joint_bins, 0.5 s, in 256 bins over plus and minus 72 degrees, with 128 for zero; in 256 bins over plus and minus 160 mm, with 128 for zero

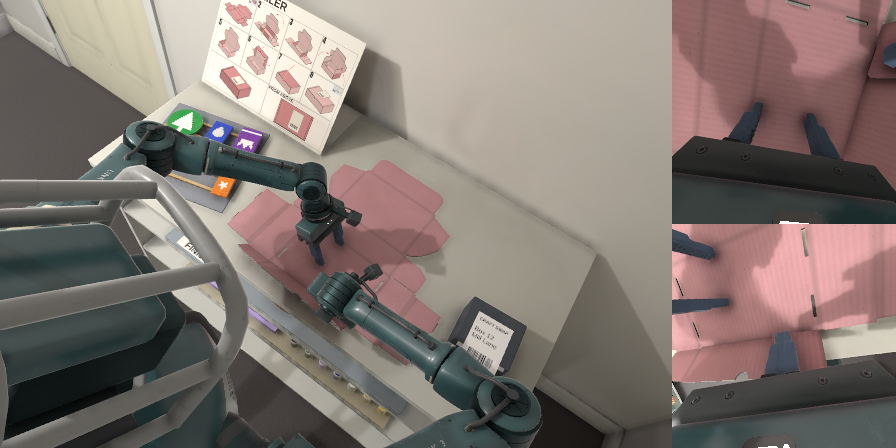R joints 80 30 -107 113 58 -65 93, 408 -47 40, 25 16 -95, 2 -99 -16, 0. L joints 73 24 -94 75 90 -61 -43, 514 48 17, -1 -32 -95, -100 2 0, 59. Torso joints 423. Base. Camera 65 -217 968, 46 26 -85, 62 -78 9

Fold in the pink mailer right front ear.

133 135 133 109 147 133 97 1 128 128 128 128 128 128 128 138 128 128 128 128
